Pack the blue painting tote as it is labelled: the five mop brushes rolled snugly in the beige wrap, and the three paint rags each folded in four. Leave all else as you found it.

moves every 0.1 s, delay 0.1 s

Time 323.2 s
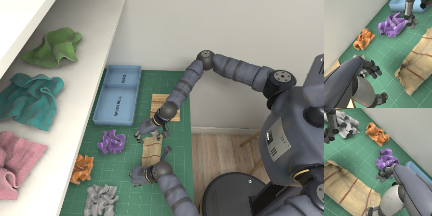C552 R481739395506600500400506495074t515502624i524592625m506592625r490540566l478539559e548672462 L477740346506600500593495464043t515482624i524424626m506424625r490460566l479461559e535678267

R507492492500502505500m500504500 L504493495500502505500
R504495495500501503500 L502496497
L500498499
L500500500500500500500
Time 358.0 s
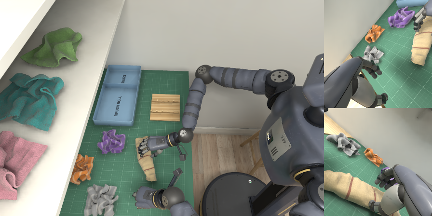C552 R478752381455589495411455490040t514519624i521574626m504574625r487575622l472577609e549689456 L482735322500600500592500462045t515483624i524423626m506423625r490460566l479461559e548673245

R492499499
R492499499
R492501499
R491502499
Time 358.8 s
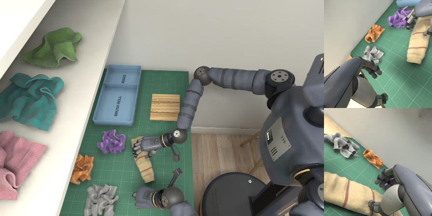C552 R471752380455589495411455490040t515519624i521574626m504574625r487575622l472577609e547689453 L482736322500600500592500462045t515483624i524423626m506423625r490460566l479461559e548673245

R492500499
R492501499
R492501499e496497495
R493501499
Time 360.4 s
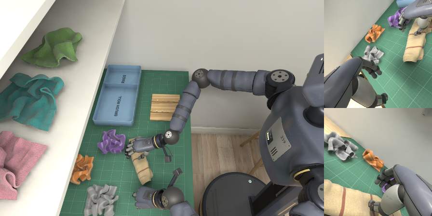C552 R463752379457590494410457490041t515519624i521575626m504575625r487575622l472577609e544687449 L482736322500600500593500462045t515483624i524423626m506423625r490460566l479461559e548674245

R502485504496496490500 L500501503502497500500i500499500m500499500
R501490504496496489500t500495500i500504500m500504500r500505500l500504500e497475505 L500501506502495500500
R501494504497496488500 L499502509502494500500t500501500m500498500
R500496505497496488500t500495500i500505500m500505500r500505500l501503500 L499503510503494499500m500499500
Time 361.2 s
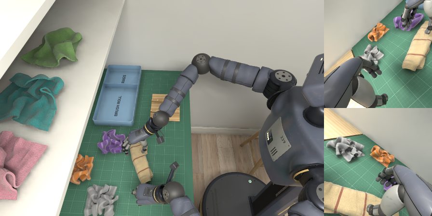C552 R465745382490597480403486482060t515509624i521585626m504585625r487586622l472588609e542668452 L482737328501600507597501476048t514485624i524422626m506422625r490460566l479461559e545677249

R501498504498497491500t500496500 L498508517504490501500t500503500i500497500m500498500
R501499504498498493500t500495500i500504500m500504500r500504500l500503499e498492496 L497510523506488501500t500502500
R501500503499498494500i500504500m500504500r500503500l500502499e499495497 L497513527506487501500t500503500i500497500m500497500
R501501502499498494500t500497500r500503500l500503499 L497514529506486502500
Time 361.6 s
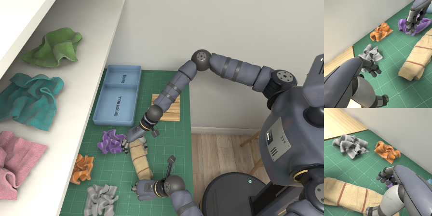C552 R466744384504597477403499478071t515504624i521590626m504590625r487590622l472592608e541662450 L481740336498599515599503490053t515487624i524419626m506419625r490460566l479461559e542682255

R502501502499498494500t500497500i500503500m500504500r500503500l500503499 L497514529507486502500t500503500i499497500m500497500e490518527
R502501502499498495500m500502500 L497514529507486502500e491517528
R501500502499498496500l500502499 L497513527506486502500
R501500501500499497500 L499508517504491501500
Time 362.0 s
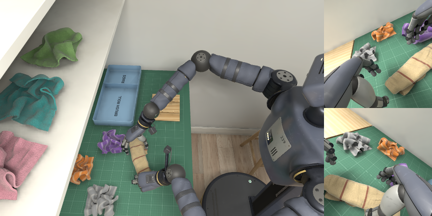C552 R466744385513596476403506475079t515500624i521593626m504594625r487594622l472595607e540663449 L479746349492597523599505512058t515490624i523416626m506416625r490460566l479461559e538690266

hold
hold
hold
L499506502498498498500
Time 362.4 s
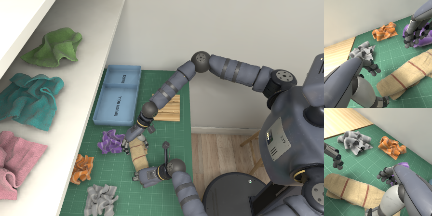C552 R467744385515596476404509474079t515500624i521594626m504594625r487594622l473593608e540664449 L479749353489596526598505520059t515490624i523416626m506416625r490460566l479461559e537693271

L498513505495495496500
L498517506494493496500
L499516505494493496500
L500513502
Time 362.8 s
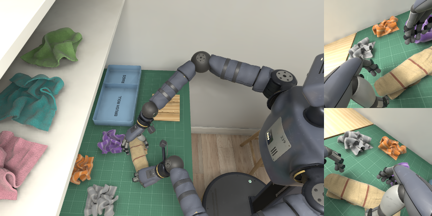C552 R467744385515596476404509474079t515500624i521594626m504594625r487594622l473593608e540664449 L478753355492598520597502526059t515490624i523416626m506416625r490460566l479461559e536695277

L500510501498498499500
L500509500
L500508500500500500500
L500506500
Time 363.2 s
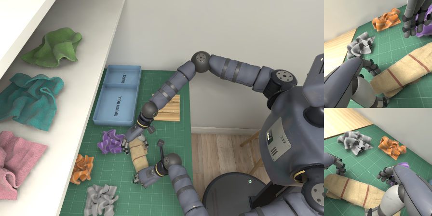C552 R467744385515596476404509474079t515500624i521594626m504594625r487594622l473593608e540664449 L478758355494599516595501530059t515490624i523416626m506416625r490460566l479461559e536697281

L500502500
hold
hold
Lt500498500i500503500m500502500
Lt500494500i500502500
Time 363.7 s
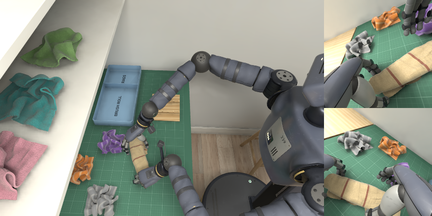C552 R467744385515596476404509474079t515500624i521594626m504594625r487594622l473593608e540664449 L478760355494598516595501530059t515491624i523416626m506416625r490460566l479461559e536698281

Lt500491500i500503500m500504500r500500497l500500498
Lt500492500i500503500l501500497
Lt500494500i500503500m500505500r500500497
Lt500495499i500504499m500505499r500500497l501499497
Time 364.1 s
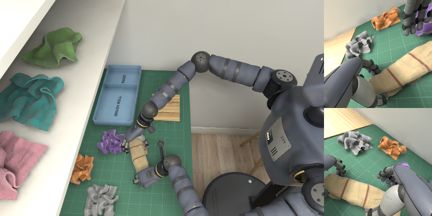C552 R467744385515596476404509474079t515500624i521594626m504594625r487594622l473593608e540664449 L478759355494598516595501530050t515483624i523418626m506418625r490460564l479461558e536697281

Lt500495499i500504499m500505499r500500497
Lt500495499i500505499m500505499l500500498
Li500504500r500499497l500500498
Lt500497500m500503500l500499498
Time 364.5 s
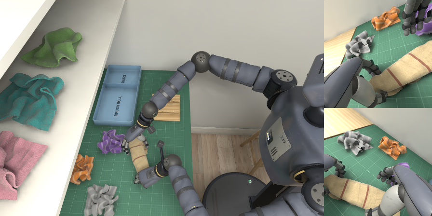C552 R467744385515596476404509474079t515500624i521594626m504594625r487594622l473593608e540664449 L478760355494598516595501530040t515478624i523422625m506424624r490460560l479460555e536698281

Lt501497500i500503500m500503500
Li500503500r500499499
Lt500497500i500503500m500503500l500499499
Lt500497500i500503500r499499499
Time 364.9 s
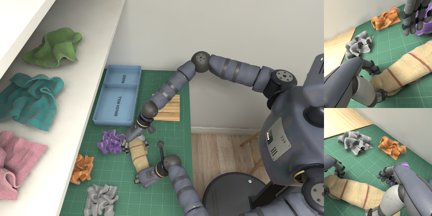C552 R467744385515596476404509474079t515500624i521594626m504594625r487594622l473593608e540664449 L478760355494598516595501530033t515475623i523426625m506427624r490459558l479459553e536698281

Lt500497500i500503500m500502500r499499499
Lt500497500i500503500m500502500
Lt500497500i500503500m500502500
Lt500497500i500503500m500503500
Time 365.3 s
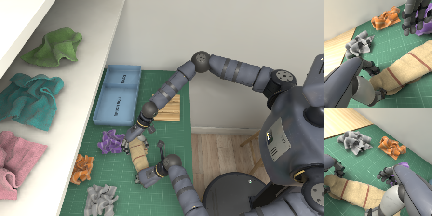C552 R467744385515596476404509474079t515500624i521594626m504594625r487594622l473593608e540664449 L478760355494598516595501530028t515472624i523429625m506430624r490458557l478459552e536698281

Lt500497499i500503500
Lt500497499i500503500m500503500
Lt500497499i500503500
Lm500502500
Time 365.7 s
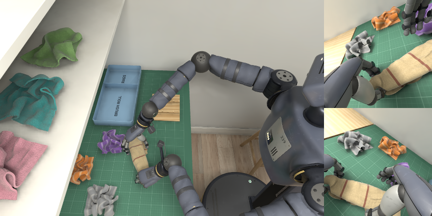C552 R467744385515596476404509474079t515500624i521594626m504594625r487594622l473593608e540664449 L478760355494598516595501530022t515469623i523432625m506433624r490458557l478459552e536698281

Lt500498500
Li500502500m500501500
Lt500498500m500501500
Li500502500m500502500
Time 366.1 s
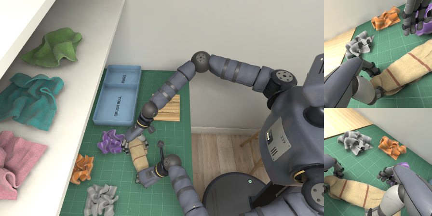C552 R467744385515596476404509474079t515500624i521594626m504594625r487594622l473593608e540664449 L478760355494598516595501530018t515467623i523433625m506435624r490458557l478459552e536698281

Lt500498500i500502500
Lm500502500
Lt500498500i500502500
Lt500497499i500503499m500502499
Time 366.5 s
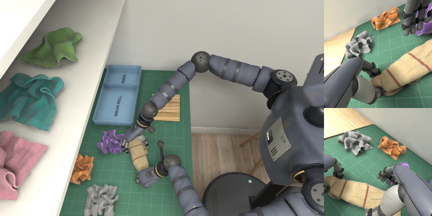C552 R467744385515596476404509474079t515500624i521594626m504594625r487594622l473593608e540664449 L478760355494598516595501530015t515466623i524435625m506436624r490458557l478459552e536698281

Lt501493498i499505499m500504499
Lt501492498i499505499m500504499r500499499
Ll500500499
Li500504499m500503499
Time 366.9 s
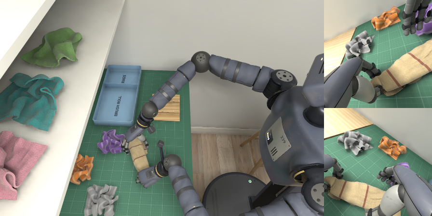C552 R467744385515596476404509474079t515500624i521594626m504594625r487594622l473593608e540664449 L478760355494598516595501530007t516461622i523438625m506440624r490458557l478459552e536698281

Lt500496499i500504499
Lt500495499m500503499
hold
Li499504499m500503500
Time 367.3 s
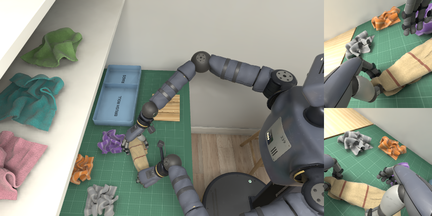C552 R467744385515596476404509474079t515500624i521594626m504594625r487594622l473593608e540664449 L478760355494598516595501530005t516460622i523439625m506441623r490457556l478459551e536698281

Li499505499
L500497500t500494498
L500495500m500504499
L500494500i500505499
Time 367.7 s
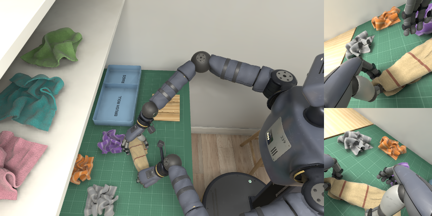C552 R467744385515596476404509474079t515500624i521594626m504594625r487594622l473593608e540664449 L478759355494598516595501530004t516460622i523439625m506442624r490457556l478459551e536697281

L500494500e497494500
L499493501t501493498i500505499
L499493501
L500493501m500504498
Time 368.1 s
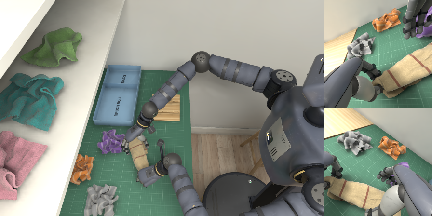C552 R467744385515596476404509474079t515500624i521594626m504594625r487594622l473593608e540664449 L478757355494598516595501530003t516460623i523441625m506442624r490457556l478459551e535695281

L501494500t500492497i499505498
L500494500
L500494500
hold
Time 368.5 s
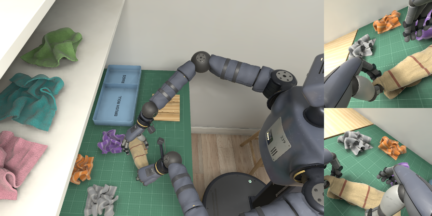C552 R467744385515596476404509474079t515500624i521594626m504594625r487594622l473593608e540664449 L478754356494599516595501530003t516460623i523441625m507443624r490457556l478459551e535694281

hold
R500500500
hold
hold
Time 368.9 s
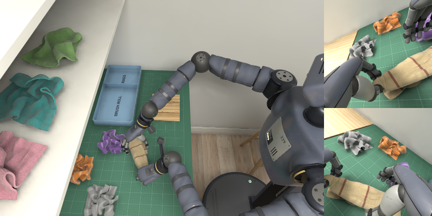C552 R467744385515596476404509474079t515500624i521594626m504594625r487594622l473593608e540664449 L478753356494599516595501530003t516460623i523441625m507443624r490457556l478459551e535694280

hold
hold
L500496501501500500500
L500493501
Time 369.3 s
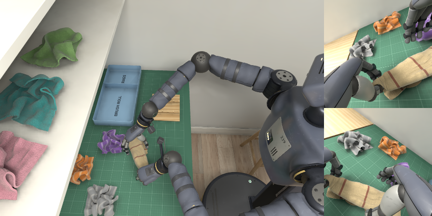C552 R467744385515596476404509474079t515500624i521594626m504594625r487594622l473593608e540664449 L478753356494599516595501530003t516460623i523441625m507443624r490457556l478459551e535694280

L499492501502500501500
L500492501502500501500
L500492501502500501500
L500492501
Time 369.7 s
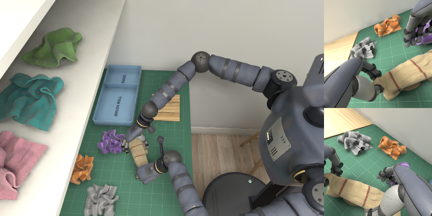C552 R467744385515596476404509474079t515500624i521594626m504594625r487594622l473593608e540664449 L478750356493598519595501530003t516460623i523441625m507443624r490457556l478459551e534693280

L500492501502500500500
L500492501502500500500
L500492501502500501500
L500493501
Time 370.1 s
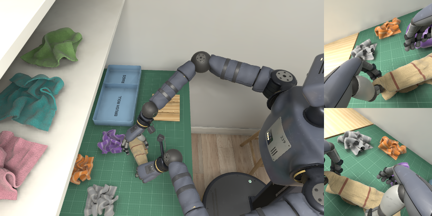C552 R467744385515596476404509474079t515500624i521594626m504594625r487594622l473593608e540664449 L478747357493597521595501530003t516460623i523441625m507443624r490457556l478459551e534692279

L500496500501500500500
hold
L500500500
hold
